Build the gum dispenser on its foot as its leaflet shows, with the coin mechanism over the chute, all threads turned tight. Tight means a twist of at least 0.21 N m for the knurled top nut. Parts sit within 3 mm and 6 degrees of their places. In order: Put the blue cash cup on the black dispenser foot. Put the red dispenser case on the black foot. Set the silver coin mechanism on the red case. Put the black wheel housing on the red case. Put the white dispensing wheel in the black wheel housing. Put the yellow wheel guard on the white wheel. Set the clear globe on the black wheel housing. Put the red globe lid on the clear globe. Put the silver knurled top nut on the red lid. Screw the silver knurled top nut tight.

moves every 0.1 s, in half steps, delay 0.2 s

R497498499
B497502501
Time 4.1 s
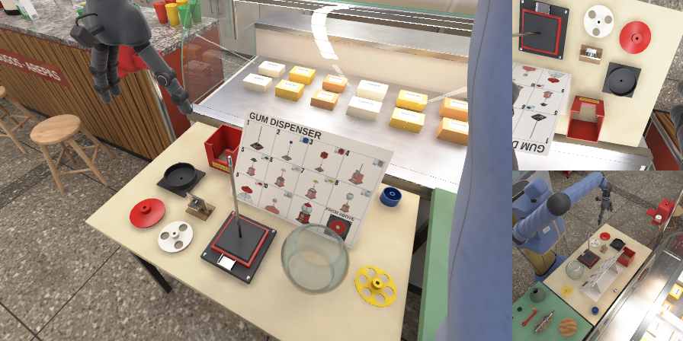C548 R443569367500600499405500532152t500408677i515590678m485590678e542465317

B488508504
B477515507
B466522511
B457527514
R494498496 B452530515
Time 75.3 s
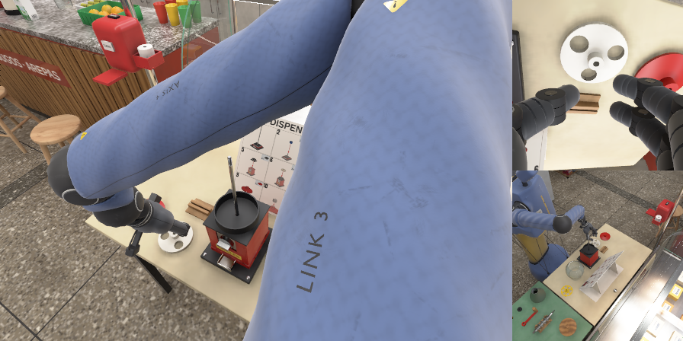C548 R438650341495592539405483528031t500470677i515524678m485524678e532513312

R498510501t500512497i500493498m500493498
R497502499500502500500t500499501i500501501m500502501
Rt500498501i500504501
hold
R498498501t500500501
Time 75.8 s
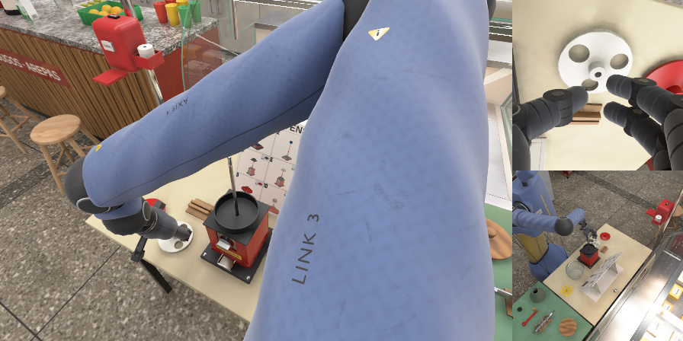C548 R438656342494591540406482528019t500477675i515519677m485519677e532518314

R499506503
R498516507500498500500m500501500
R496530514
R496540518
R496540518
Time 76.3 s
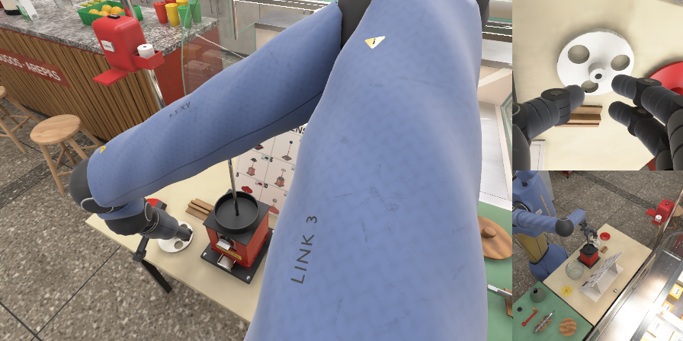C548 R438659343494592540406482528025t500475677i515523678m485523678e533519314

R496536514e493532511
R497522510e494520506
R495510504
R498504501t500499500
hold
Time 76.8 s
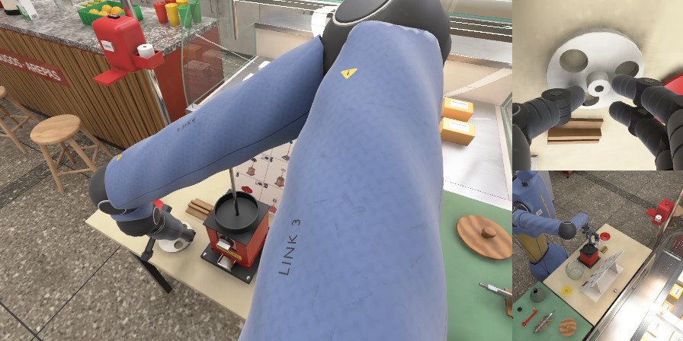C548 R437668347494592540406482528024t500476676i515523678m485523678e531527318

hold
Rt500498501
R496502499t500501501i500497500m500495499
Rt500508501i500496500m500494500
Rt500503501i500496500
Rt500504500i500501500m500495500
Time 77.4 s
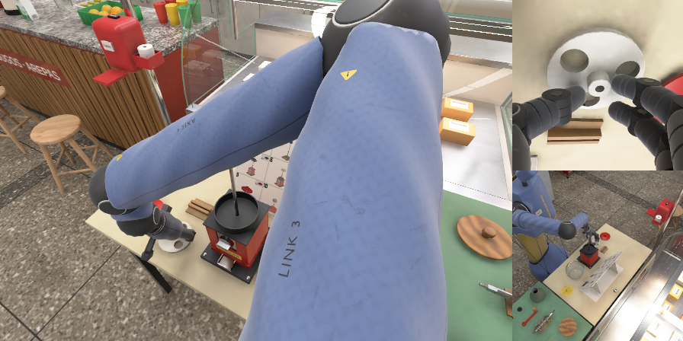C548 R437668347494592540406482528022t500477676i515522678m485521678e531528318

Rt500499500i500499500m500499500
Rt500503499i500496499m500498499
Rt500505498i500493498m500497498
Rt500506498i500493498m500496498
Rt500506498i500493498
hold
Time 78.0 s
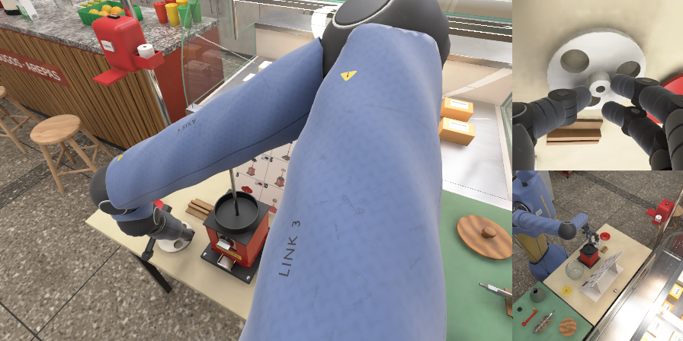C548 R437668347494592540406482528013t500482676i515521678m485515677e531528318

hold
R497494499i500492498
R497488499
R501474497t500504499i500493498
R504458499t500501500i500495499m500502501
R508438499500498500500i500496499
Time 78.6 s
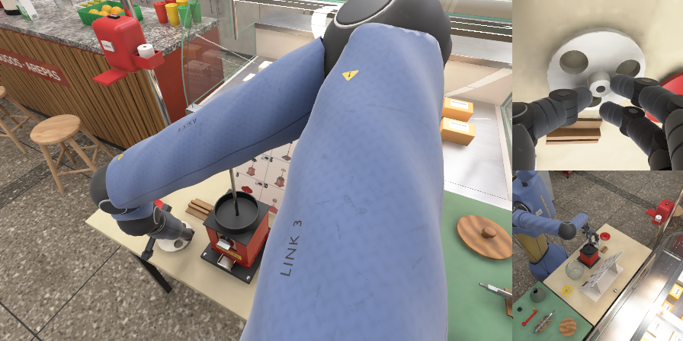C548 R437668347494592540406482528011t500483675i515521678m485513676e532528317

R511424501e526446470
R515412501499498498500t500504499i500495498e528434463
R519402500499496498500m500499499e538434455
R522398501500496500500t500505498i500494498e548438448
R524396502500496500500t500506498m500498499e546438444
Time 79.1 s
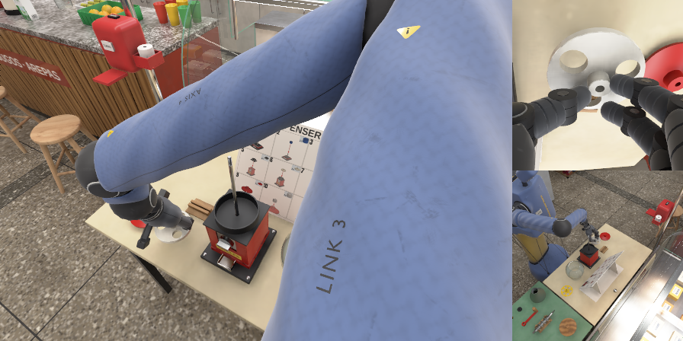C548 R439653348493591540405481527013t500482676i515521678m485514677e537515311

R524396502i500493498e546444444
R522396503500496500500t500506498m500498500e544448443
R522398503499496498500t500506498i500492498e541448442
R524396502499496498500e541452440
R528398501e543458439
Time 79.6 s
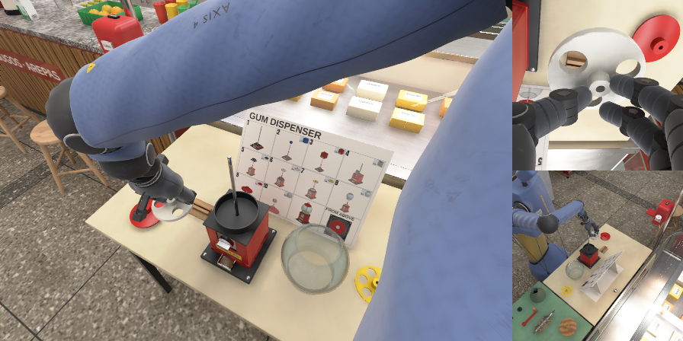C548 R447624348492591540404481522011t500483676i515521678m485512676e549498295

R530400500500496500500e545464438
R536402500e546468436
R540404501498496501500e546474436
R544406500497496499500e545476434
R551408500499496498500e545480434
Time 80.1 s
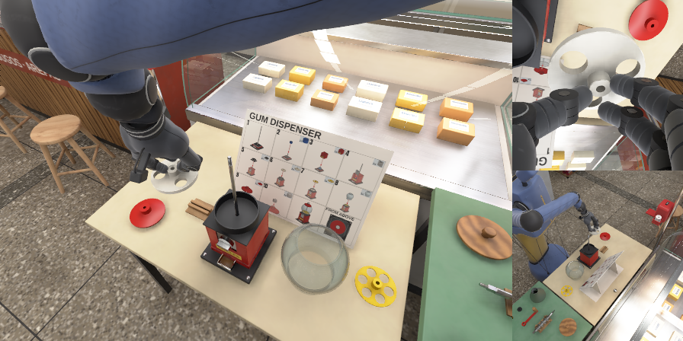C548 R455597349491591540404482519010t500483676i515521678m485511676e559485278

R557422493e550490436
R564436489500496500500e554498435
R569456485
R569476481499498498500
R561496479499498498500
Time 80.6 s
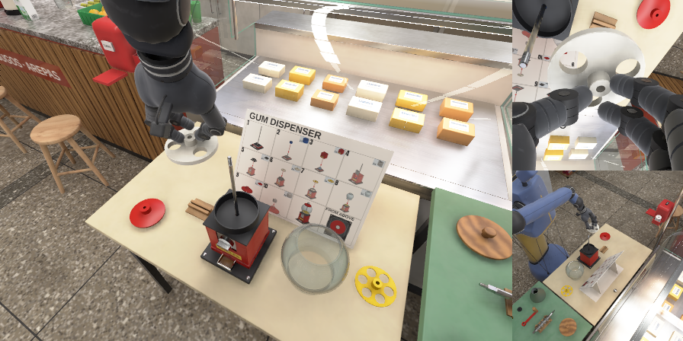C548 R470575348489591539403482515010t500483676i515521678m485511676e572480259

R550510481e547526463
R535516486499498498500e533522474
R520514491e523518486
R507512496e514514497
R499508498e511510501
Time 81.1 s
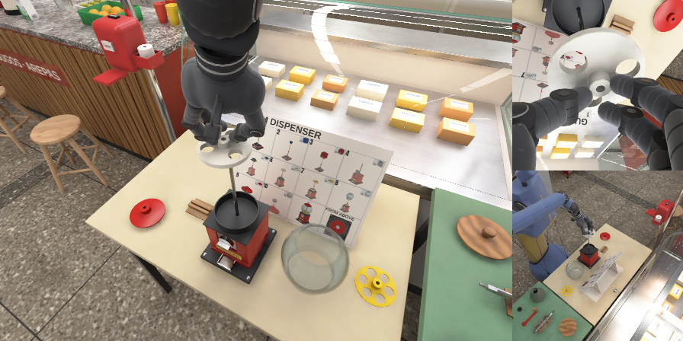C548 R486575343488591539402482513010t500483676i515521678m485511676e584486248

Re506506500
R497500497
hold
hold
Rt500506498i500491497m500499500
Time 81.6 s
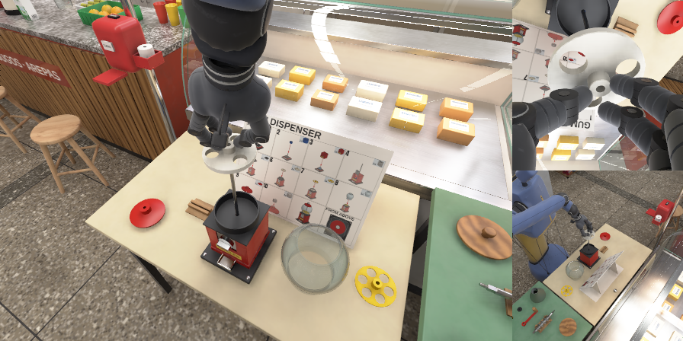C548 R487577343489592539402482513010t500483676i515521678m485511676e585487248

R496500499499500503500
R496504499
R497506499
R497506499
R497508497
R497508497
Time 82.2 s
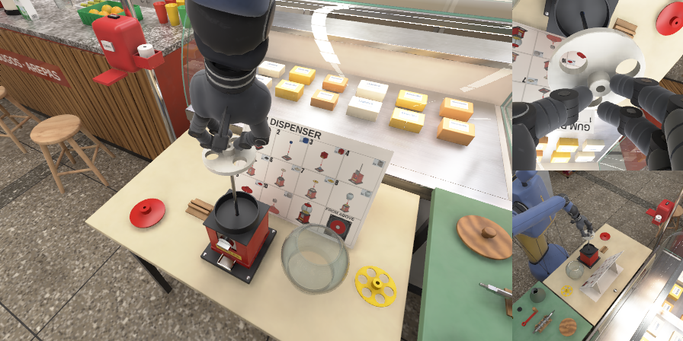C548 R487578343488592538403481513010t500483676i515521678m485511676e586488249

R497508497
R496508499
R496508499
R497508499
R497508497
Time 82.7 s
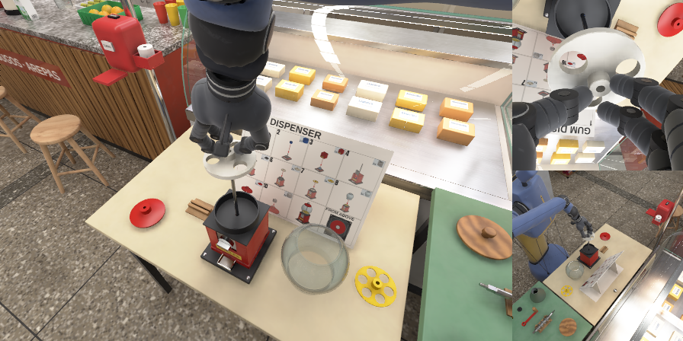C548 R487581343488592538403481513010t500483676i515521678m485510676e586489250

R497508499
R497508499e506506498
R497506499e506506498
R497502497e506506498
Re508506497
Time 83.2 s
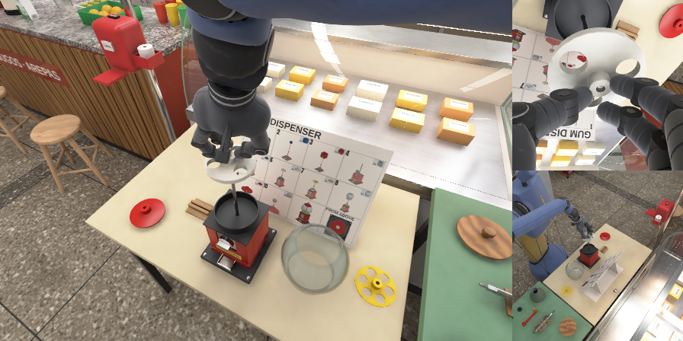C548 R487584343487592538403481513010t500483676i515521678m485510676e587491251

hold
hold
R497510499
R497524499
R497546499
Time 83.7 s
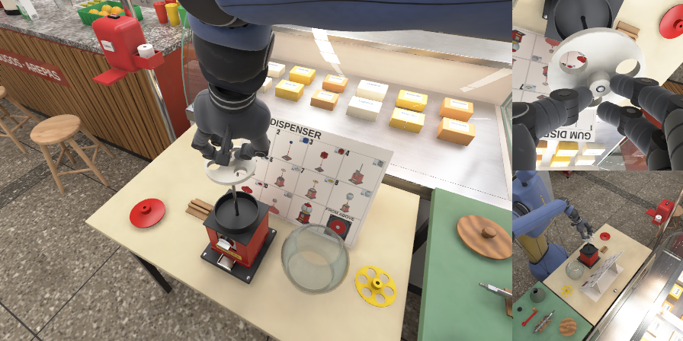C548 R487585343487592538403481513010t500483676i515521678m485510676e587491251

R497564499e513534521
R497576499e512538523
R497580497e513542525
R497580497e513546527
R497578497e513548527
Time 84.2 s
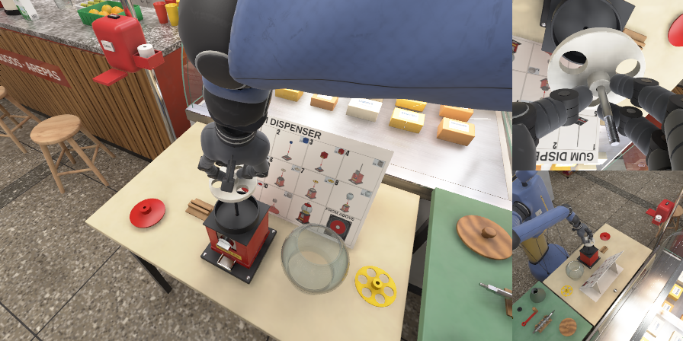C548 R487602343488592538403481513010t500483676i515521678m485510676e588497256

R499580496e511548526
R499576498e512546523
R497562499e511540520
R497550499e510536516
R497530499e509526508
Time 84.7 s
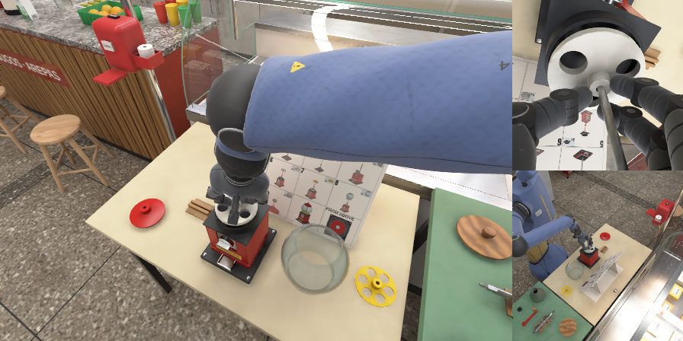C548 R487621343487592538403481513010t500483676i515521678m485510676e589508264

R497512497e509516501
R497502497e508508497
hold
hold
hold
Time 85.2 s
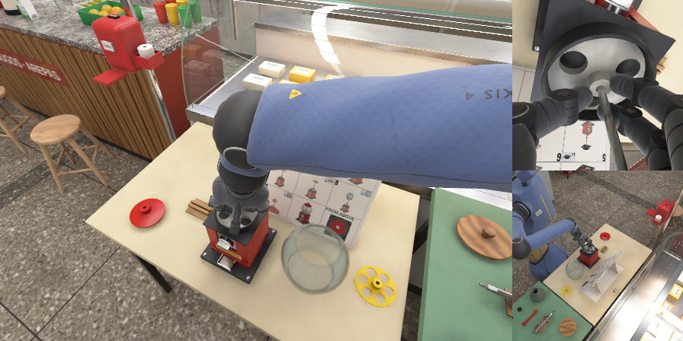C548 R487629343487592538403481513009t500484676i515521678m485510676e589512267

Rt500503499i500495498
Rt500499500i500499500
R497496499t500498500i500502500m500502500
Rt500497500i500503500m500503500
Rt500496500i500504500m500505500
Rt500495500i500504500m500508501
Rt500495500i500501499m500509501
Rt500495500i500498499m500507501
Ri500498500m500505501
Rt500496501
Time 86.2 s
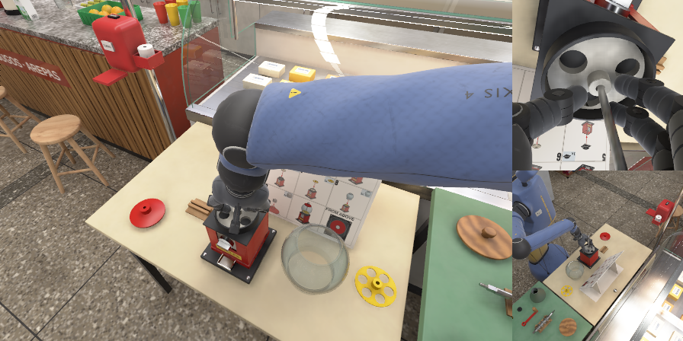C548 R487629343487592538403481513022t500478676i515526678m485518677e589512267

hold
R497496499
R497494499
hold
Rt500501500
Rt500502500
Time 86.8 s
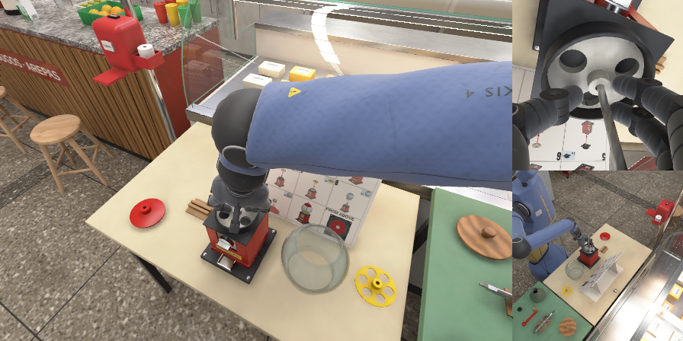C548 R487629343487592538403481513027t500473677i515524678m485523678e589512267

hold
R497494497
R498488494
R496478489
R493468479500498500500
R492458469
R491452456500496500500e513476464
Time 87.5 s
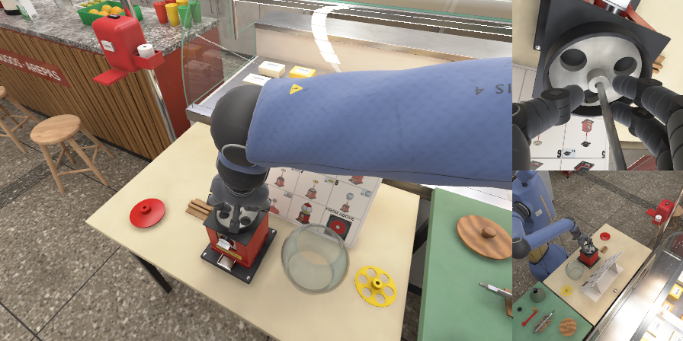C548 R487627342487592538403481513026t500475677i515524678m485523678e589511266

R500456451500494500500e522482452
R515464451498490501500e537498441
R536476456498486501500e553518425
R556488466500482500500e565536412
R576498476500480500500e574556401
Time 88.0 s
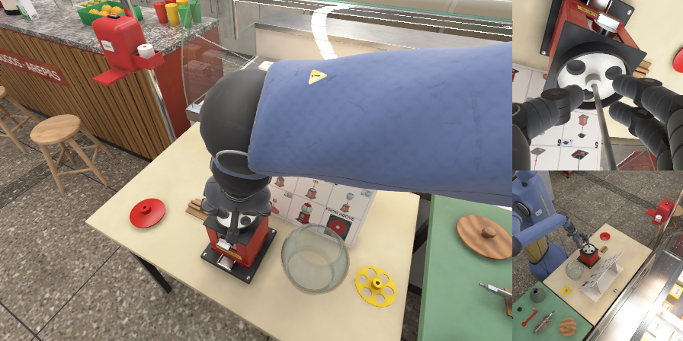C548 R487616331485591538402481508026t500475677i515524678m485523678e594506255

R592506485498478501500e572564395
R601510491497476499500
R603510492499476498500
R603512492502478499500
R601512491502478499500e537560409
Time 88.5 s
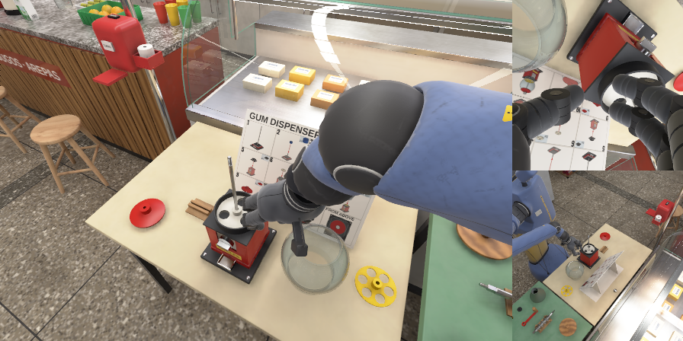C548 R509616325478591534403480489026t500475677i515524678m485523678e611519229

R601514491499476498500e529552423
R599514492499476498500e522548433
R596522491499474498500e518544441
R588530487501472497500e513540451
R581538485501470497500e511536463
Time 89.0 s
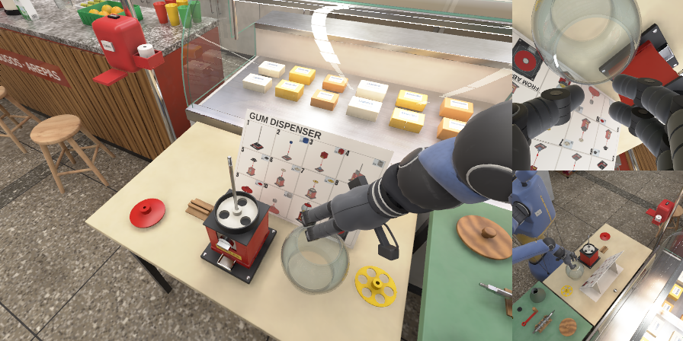C548 R537620323470591529408480467026t500475677i515524678m485523678e621535207

R572544482501470497500
R568552481499468498500
R565558480499466498500
R561558481501466497500
R561558479501466497500e503512501
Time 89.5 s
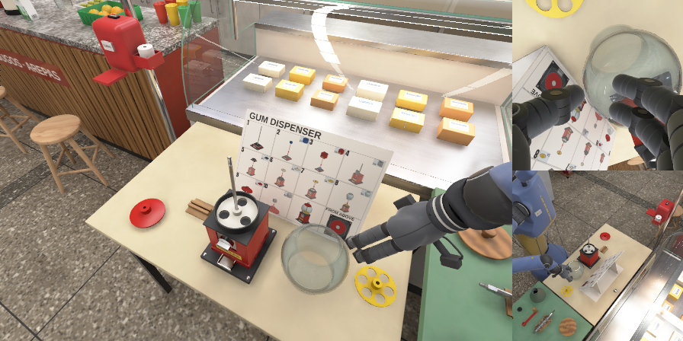C548 R557630319464591521419481444026t500475677i515524678m485523678e623544197

R558558478499468498500e503512508
R551556483499472498500e503522514
R540554486499478498500e503532516
R528544488499484498500e503530514
R516530492502490499500e501516508
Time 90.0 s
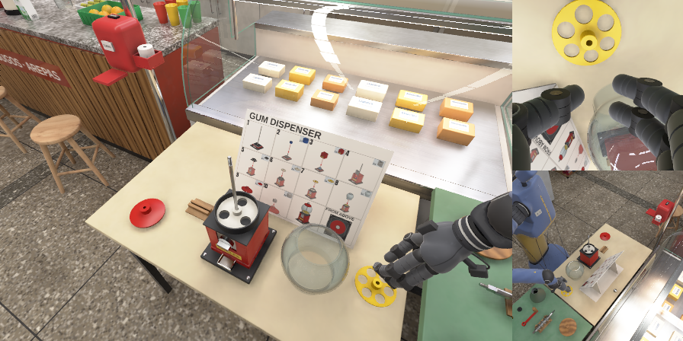C548 R575648313459591509442481421026t500475677i515524678m485523678e624549198

R507520496502494499500
R501510497
R499502498499500498500
hold
hold
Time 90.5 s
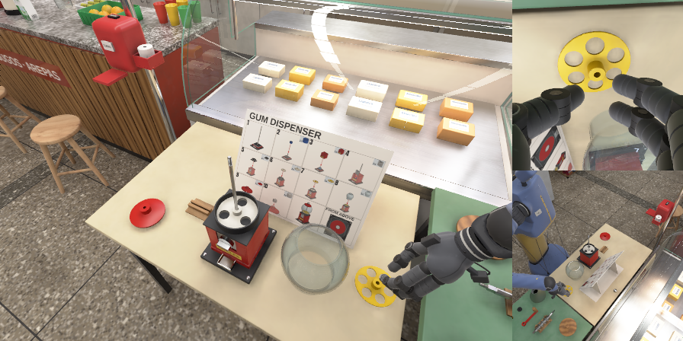C548 R580657312458591505450482416026t500475677i515524678m485523678e624553200

hold
R494504500
R488514502
R482528502
R477538501501502497500
R478540499e500528506
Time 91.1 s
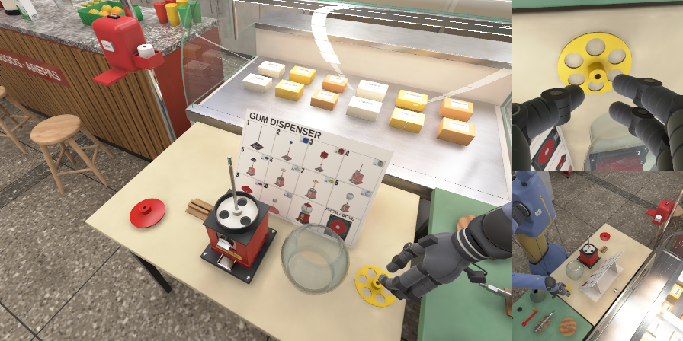C548 R579659312459591505449482416026t500475677i515524678m485523678e624553201

R480534498e500528506
R487524498e500512506
R492510501e501500504
Re502504499
hold
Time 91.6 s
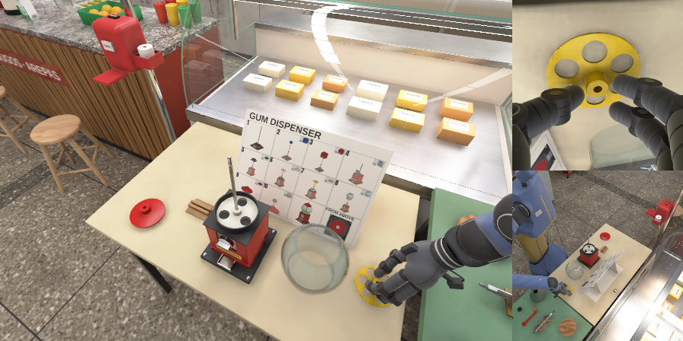C548 R575669312459591506449482416026t500475677i515524678m485523678e624557204

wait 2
R497498499
Rt500501500i500498500m500499501
Rt500505500i500494500m500491501
Rm500495500
Rt500505500i500494500m500494500
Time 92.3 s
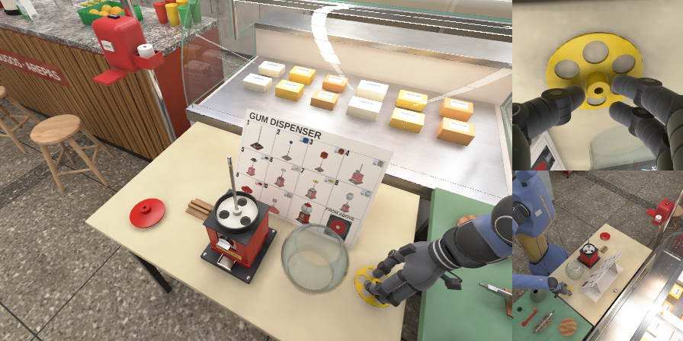C548 R574669313460591506448483416025t500476677i515524678m485523678e624557203

Rt500502500i500499499m500496499
Rt500502499i500497499
Rt500505498i500495498m500496498
Rt500507497i500492497m500495498
hold
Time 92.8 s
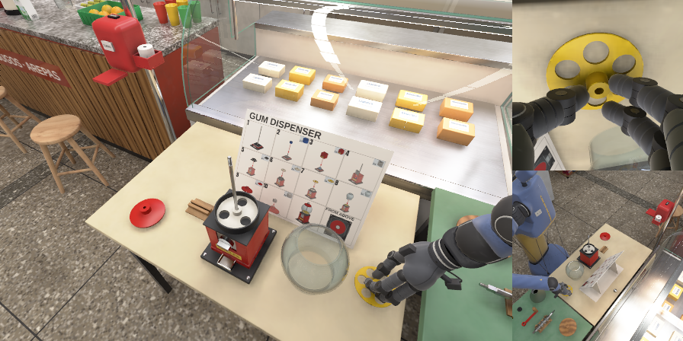C548 R574669312459591506448483416015t500480677i515520678m485515678e624557204

hold
R497492499t500506498
R498484501
R498470505i500492498
R496458512500502500500
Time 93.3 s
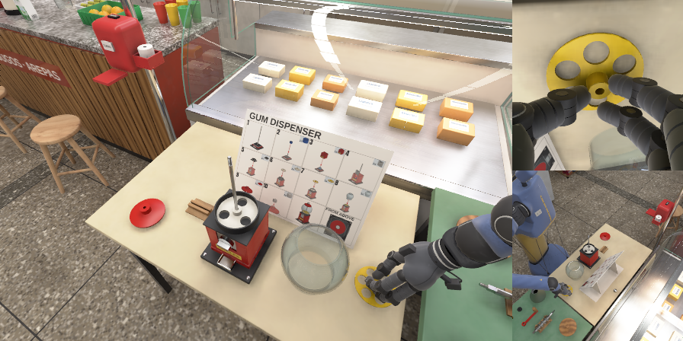C548 R574669312459591506449483416011t500482676i515519678m485510676e624557203

R491440522500506500500
R489428531500508500500
R487416542500510500500e495472523
R485408549500512500500e492466532
R485404556500512500500e491466537
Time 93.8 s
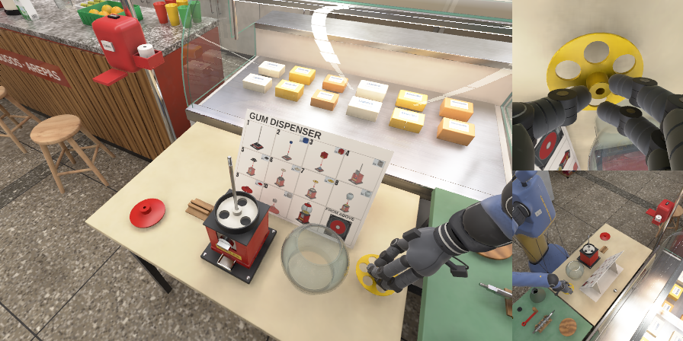C548 R573657317460591508445483418010t500482676i515520679m485510676e624555204

R486406558500512500500e490466539
R483406556498514501500e487462542
R483404556500514500500
R483404556500514500500
R481404557500514500500
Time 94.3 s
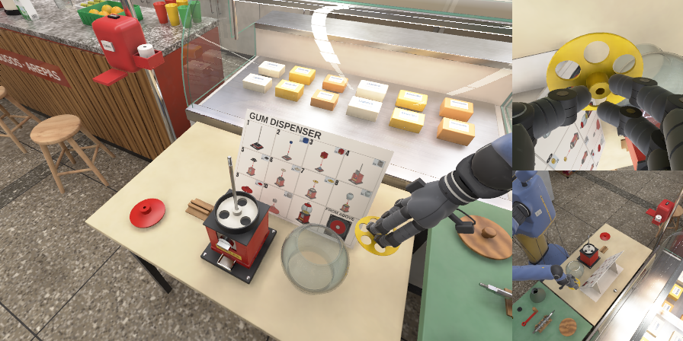C548 R570632332461591512436482425010t500482676i515520679m485510676e621544214

R474410549500514500500
R465414539500516500500e485464530
R450420528500520500500e486466522
R436426516500522500500e488470515
R423434503500522500500
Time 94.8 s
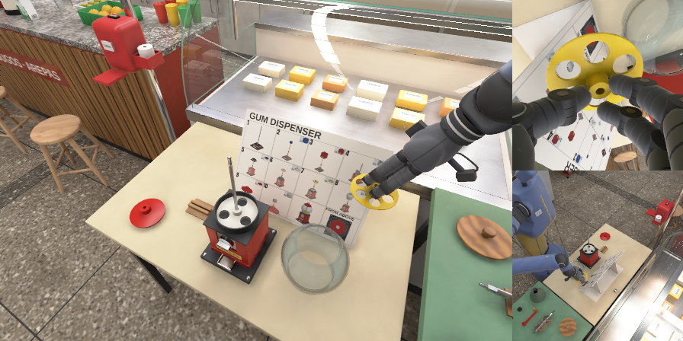C548 R566611345462591516427482434010t500482676i515520679m485510676e617534224

R415436493500524500500i500491497m500499500
R408440489500526500500
R405442488500526500500
R405444488500526500500e486470515
R403446487501528502500e481464519
